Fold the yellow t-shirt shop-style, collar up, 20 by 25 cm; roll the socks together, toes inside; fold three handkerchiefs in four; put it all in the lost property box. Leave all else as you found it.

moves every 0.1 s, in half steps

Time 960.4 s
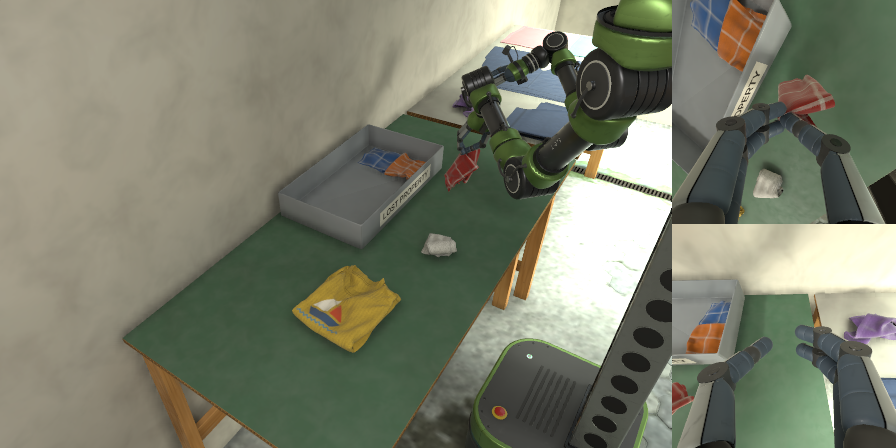C538 R616685669434557549555492583025t500479646i512521646m488521647e676682577 L589707601470593522594533488000t500505646i512494647m488494647e605672509

hold
hold
hold
hold
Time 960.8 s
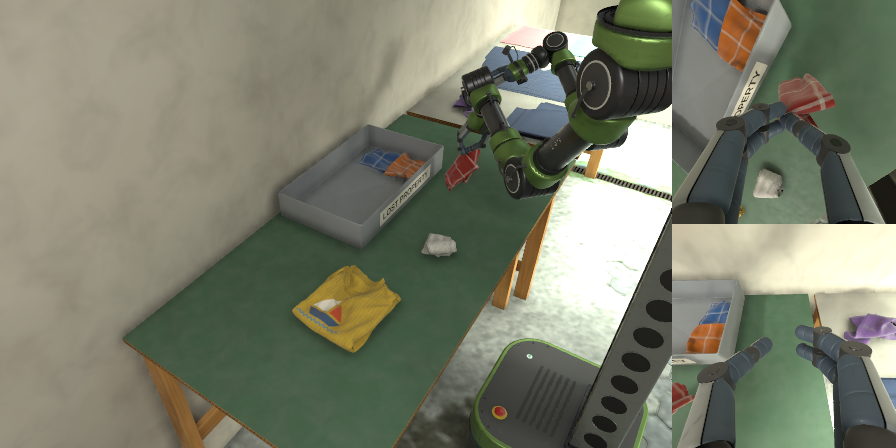C538 R616685669434557549555492583025t500479646i512521646m488521647e676682577 L589707601470593522594533488000t500504646i512494647m488494647e605672509

hold
hold
hold
hold
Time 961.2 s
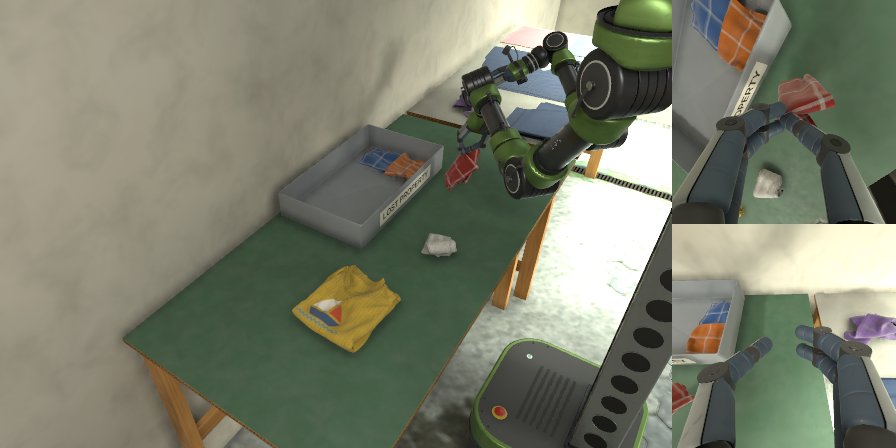C538 R616685669434557549555492583025t500479646i512521646m488521647e676682577 L589707601470593522594533488000t500504646i512494647m488494647e605672509

hold
hold
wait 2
L496484501501492492500
L492470501504482485500
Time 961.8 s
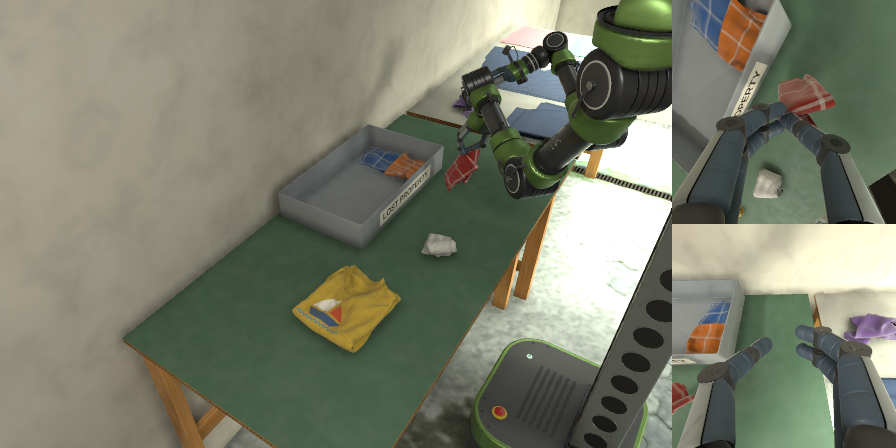C538 R616685669434557549555492583025t500479646i512521646m488521647e676682577 L589707601471593522594532489000t500504646i512494647m488494647e605672509

L486458504505474479500
L484456504505472477500
L481456507505472475500
L479456509505472475500
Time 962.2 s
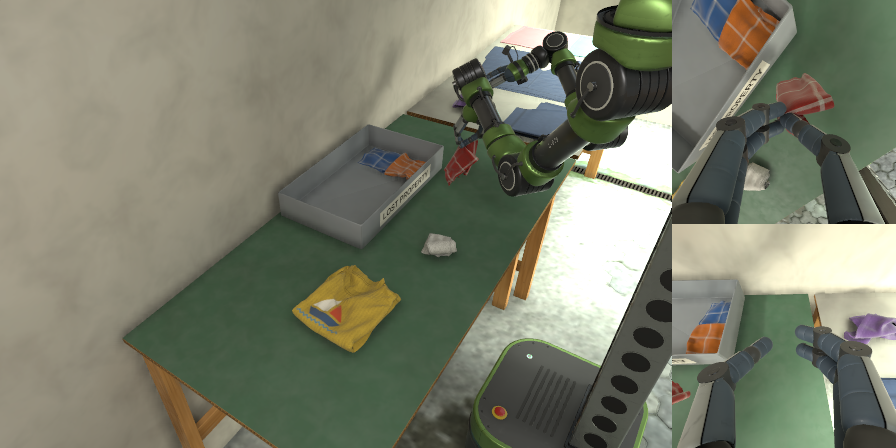C538 R616685669434557549555492583025t500479646i512521646m488521647e676682577 L586700602479596521598520504000t500504646i512494647m488494647e602670510

L479458509505472475500
L477458509505470475500
L475458509505470475500
L473458512505470475500
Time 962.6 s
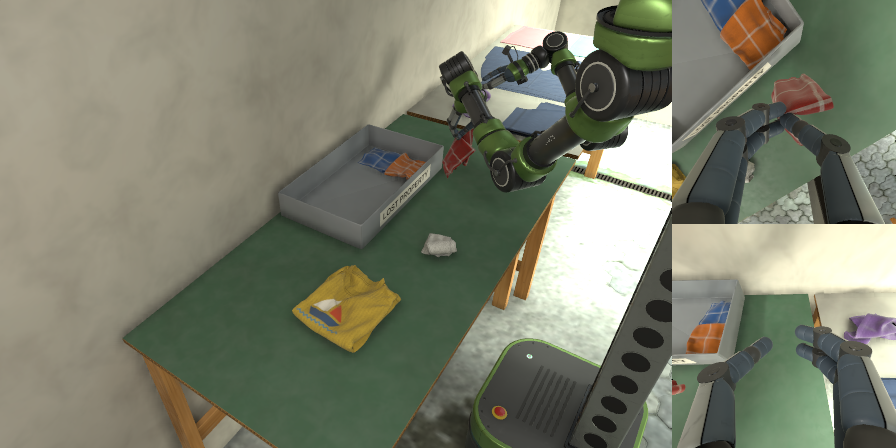C538 R616685670434557549555492583025t500479646i512521646m488521647e676682577 L583694605489597521598506520000t500504646i512494647m488494647e597668512

L473458512505472475500
L471458512507472475500
L472458514509474475500
L468460514513474472500
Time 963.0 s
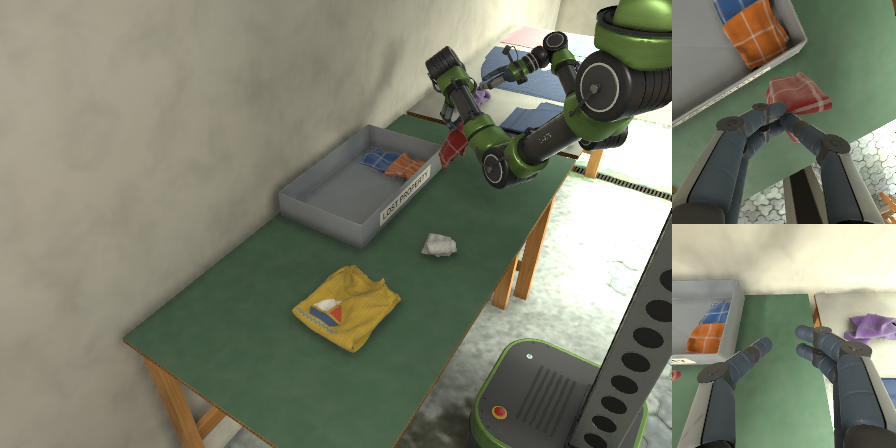C538 R616685669434557549555492583025t500479646i512521646m488521647e676682577 L579688607499598522594494534000t500504646i512494647m488494647e593666513

L466458517515476472500
L462458517516476472500
L458458520516476472500
L456460522516476472500
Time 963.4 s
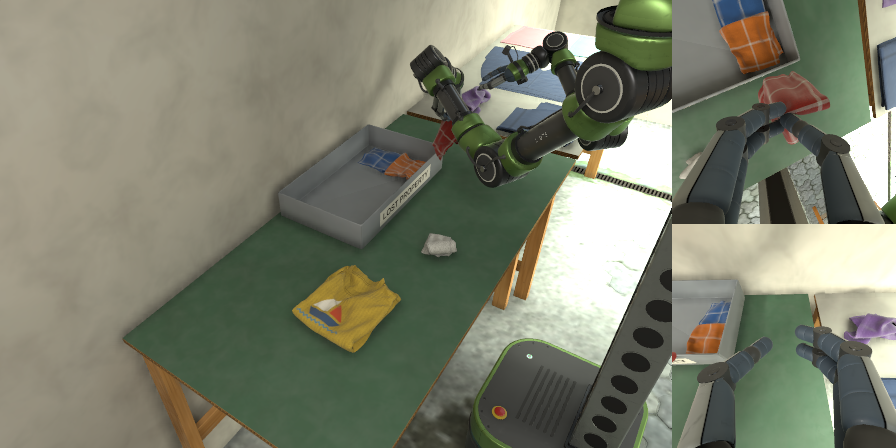C538 R616685669434557549555492583025t500479646i512521646m488521647e676682577 L574681610510595530586476545000t500504646i512494647m488494647e588665513

L454462522516476472500
L453464524516476472500
L453466524515476472500
L451468527515476474500
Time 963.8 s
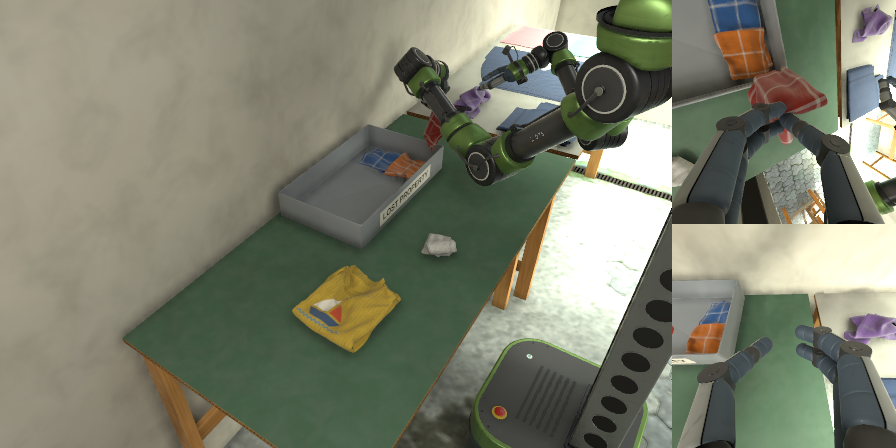C538 R616685669434557549555492583025t500479646i512521646m488521647e676682577 L566675615522589541572457554000t500504646i512494647m488494647e583663513

L453472526515480476500
L451472527516486480500
L451476527514490482500
L449478527514492484500
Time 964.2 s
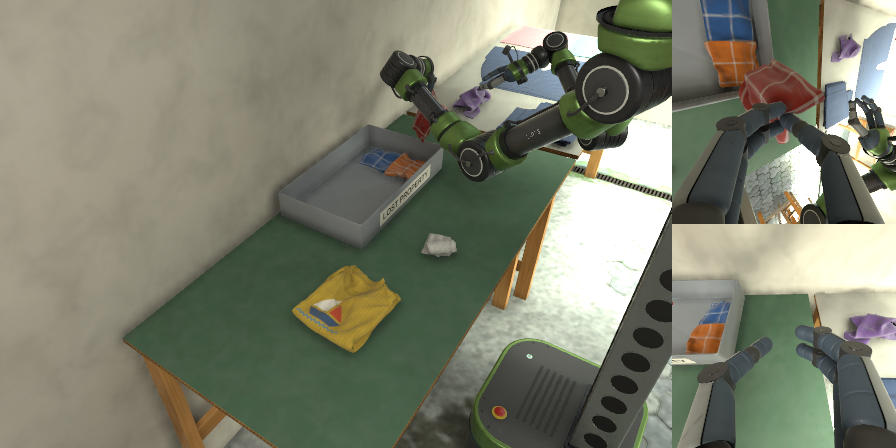C538 R616685669434557549555492583025t500479646i512521646m488521647e676682577 L559671620528583549562446557000t500504645i512494647m488494647e578659514

L447478529514492484500
L445480529514492484500
L444480532512494484500
L447484529512494484500
